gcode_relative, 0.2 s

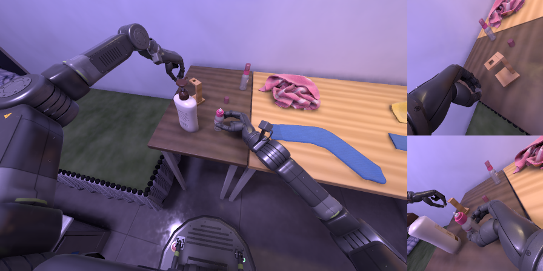R 530 7 52, 25 93 -26, 97 -26 1, 29, tips 15 22 124, 25 65 126, 7 65 125, -10 43 56, -22 42 51. L 716 221 106, 14 0 -99, -70 71 -10, 5, tips 15 -34 124, 24 -55 126, 6 -53 125, -9 -40 59, -21 -40 54. Base. Camera 164 13 459, 57 11 -81, 14 -99 -3

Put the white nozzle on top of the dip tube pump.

T1 G91 G1 X0.0 Y0.0 Z0.0 A0.0 B0.0 C0.0 S13.7
T2 G91 G1 X9.7 Y-20.6 Z37.2 A-0.8 B-5.7 C0.0 S0.0
T2 M100 (ring) 0.0 -0.5 -1.0
T2 M100 (little) 0.2 0.3 -1.4
